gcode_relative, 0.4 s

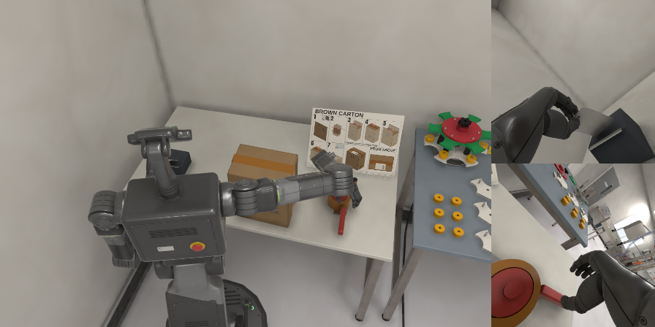R 251 -646 855, -32 -1 -95, -40 -90 14, 50, tips 15 14 125, 21 79 126, 4 79 125, -13 80 121, -28 82 109. L 554 169 896, 83 -3 -55, -54 20 -82, 0, tips 15 -41 123, 23 -54 124, 6 -52 124, -10 -43 56, -22 -42 51. Base. Camera -770 -258 2228, 69 2 -73, -5 -100 -7

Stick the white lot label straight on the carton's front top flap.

T1 G91 G1 X0.0 Y0.0 Z0.0 A0.0 B0.0 C0.0 S50.4
T2 G91 G1 X-3.1 Y0.3 Z41.3
